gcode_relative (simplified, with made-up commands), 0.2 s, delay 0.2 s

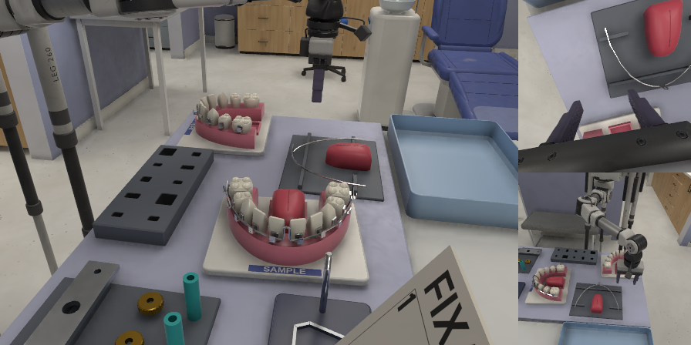R 767 369 114, 0 -1 -100, 36 -93 1, 70. Base. Camera 1114 -470 414, -44 75 -49, 86 51 1

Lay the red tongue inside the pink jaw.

M100 (base) 17.1 -11.9 0.0
